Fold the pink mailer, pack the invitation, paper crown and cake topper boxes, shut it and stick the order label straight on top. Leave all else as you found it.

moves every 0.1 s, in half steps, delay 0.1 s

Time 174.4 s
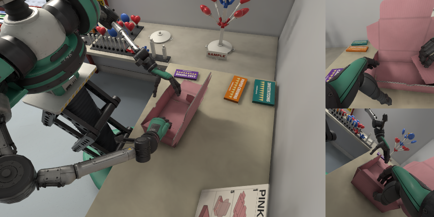C553 R475677351508596528526471592033t516523624i521572625m504571625r488566622l473568609e401603281 L483678403502582442401510510096t515513623i521394624m504393625r487392621l472395602e409624502

L500504500501500503500
hold
Ri501495499
Rt500506499 L500500500
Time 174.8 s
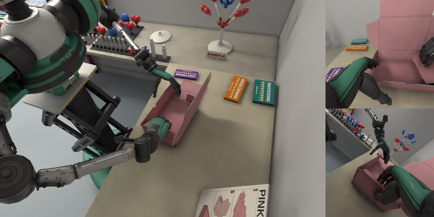C553 R475677351508596528526471592032t515524624i521572626m504571625r488566622l473568609e400603280 L483678403501582442401509510096t515513623i521394624m504393625r487392621l472395602e410624502

Ri500495498
Ri500495498
hold
Ri500495499 L501490498t500502499i500498499m500498499r500498499l500498498
L504468497t500509496i500492496m500492496r500493495l500493495
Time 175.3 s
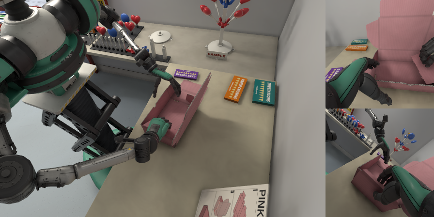C553 R475677351508596528526471592031t515524624i521570625m504570625r488566622l473568609e400603280 L483678403501582443401508510096t515513623i521394624m504393625r487392621l472395602e410624502

L514458492499504497500t500512494i500487492m500489493r500487492l500488490
L528470486498516492500t501516491i500484489m500484489r500485490l498484486
Ri499495500 L543488481497524489500t500512490i500487490m500487490r500490493
L554502478496530486500t499508494r500493494
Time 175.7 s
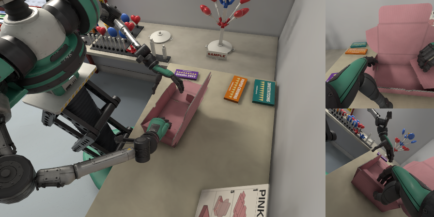C553 R475677351508596528526471592031t515524624i521570625m504570625r488566622l473568609e400603280 L487672401500581442402512517096t516528615i521379615m504379616r487378612l472384593e419620503

L550510480498528487500t499503496l499495495
L535520487498520495500
Ri500496499 L516520495500510500500t500500499
L505512498
